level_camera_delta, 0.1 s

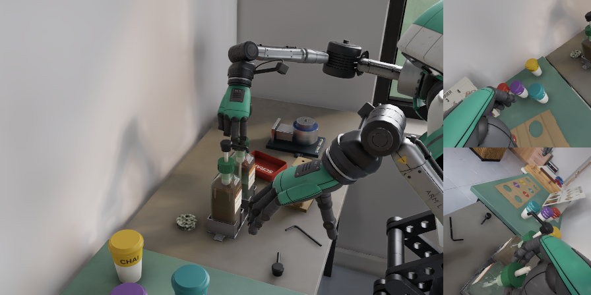R 48 623 1092, 0 100 0, -20 0 -98, 34, tips 14 21 125, 24 70 126, 6 70 126, -10 40 66, -22 39 59. L 114 502 612, 0 100 0, 96 0 -29, 96, tips 15 12 123, 21 -106 124, 4 -106 125, -13 -107 122, -28 -104 102. Base. Camera 818, 0 51 86, 100 0 0

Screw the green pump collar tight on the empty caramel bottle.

R500500500500547500483t503522494i499492497m499491496r500500497l500500497 L500500500 B500500500
